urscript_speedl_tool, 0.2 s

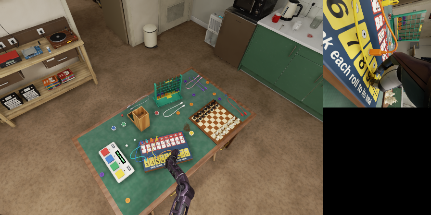R 139 1420 551, 62 78 13, -20 0 98, 1, tips 13 30 104, 14 49 105, 6 37 55, -8 34 50, -18 33 45. Base. Camera 1472, 0 81 59, 100 0 0

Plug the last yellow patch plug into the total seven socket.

speedl(in_tool([0.000, 0.000, 0.000, 0.00, 0.00, 0.00]), a=5)
rq_move(254)
set_thumb([0.000, 0.000, 0.000])
set_index([0.000, 0.000, 0.000])
set_middle([0.000, 0.005, -0.007])
set_ring([0.000, 0.004, -0.008])
set_little([-0.002, 0.005, -0.003])
set_base([0.000, 0.000, 0.00])
